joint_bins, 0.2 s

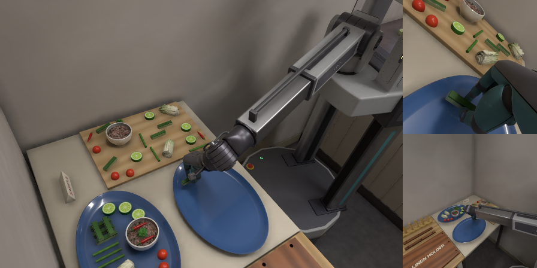R joints -31 78 250 -34 -86 107, 713 276 41, 0 4 -100, 33 -94 -4, 0, tips 15 36 121, 16 62 122, 6 33 75, -8 29 69, -17 31 61. Torso joints 702. Base. Camera 922 887 879, -25 -67 -70, -96 26 9

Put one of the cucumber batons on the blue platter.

128 126 133 129 126 134 0 128 128 128 128 128 128 128 128 128 128 128 128 128 128 128 128 128 128 128
